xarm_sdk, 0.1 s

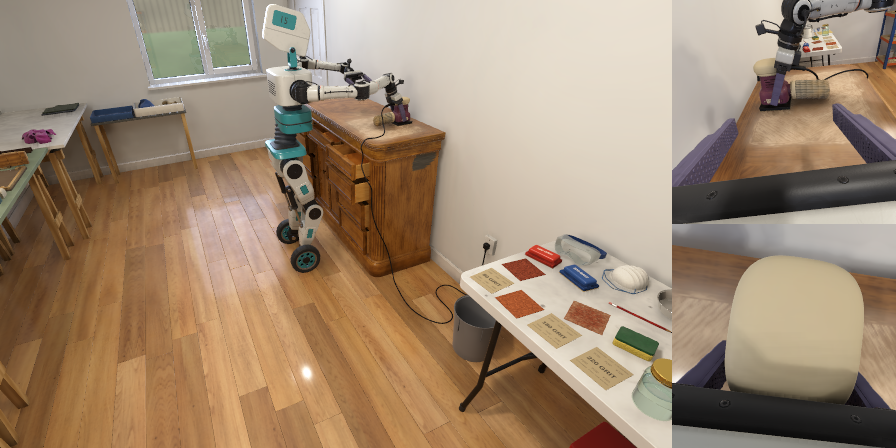R 683 -177 977, 37 1 -93, 2 -100 0, 98. L 594 152 1124, 16 -94 -31, -99 -17 -1, 128. Base. Camera -571 -2288 1669, 30 80 -52, 93 -37 -4
right.set_servo_cartesian([683.5, -176.8, 977.1, -179.8, -21.5, 1.1])
right.set_gripper_position(648)
left.set_servo_cartesian([593.5, 151.7, 1124.3, -178.1, -72.0, -82.1])
left.set_gripper_position(850)
base.move(0.0, 0.0, 0.0)

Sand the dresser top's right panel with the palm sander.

right.set_servo_cartesian([682.5, -201.8, 951.2, -180.0, -19.7, 1.0])
right.set_gripper_position(583)
left.set_servo_cartesian([596.5, 150.3, 1122.2, -178.7, -71.9, -81.5])
